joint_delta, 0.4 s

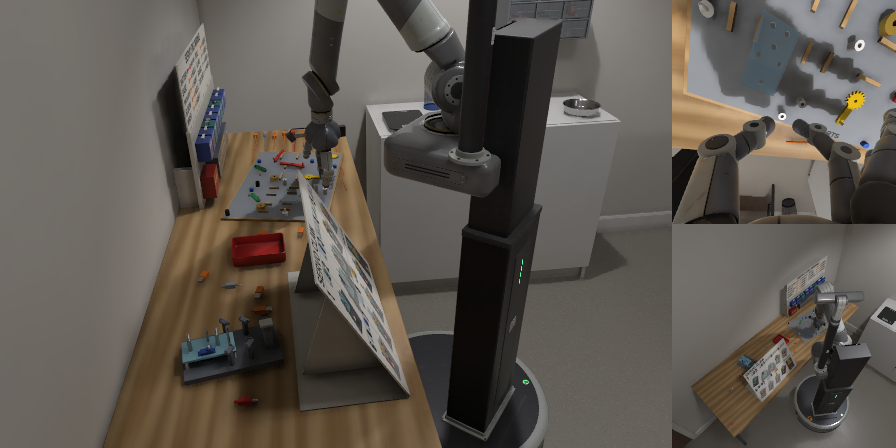R joints -39 29 -31 138 35 21 10, 421 48 927, 5 -4 -100, 74 -67 6, 23, tips 0 -24 176, 30 125 157, 0 22 178, -30 125 157. Torso joints 850. Base. Camera -486 1220 1611, 52 -70 -50, -81 -58 -4

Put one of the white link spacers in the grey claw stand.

R536519539498534472482501t500500500i500500500m500500500r500500500
